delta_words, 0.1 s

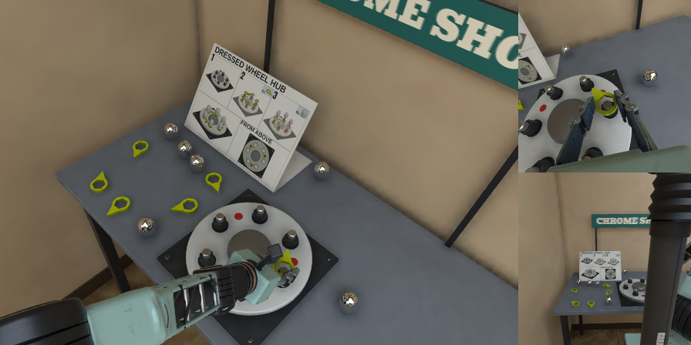R 103 831 468, 51 67 54, 73 0 -69, 44. Base. Camera 951, 4 74 67, 100 -6 0

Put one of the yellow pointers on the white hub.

R right 1 down 5 close 10 B500500500
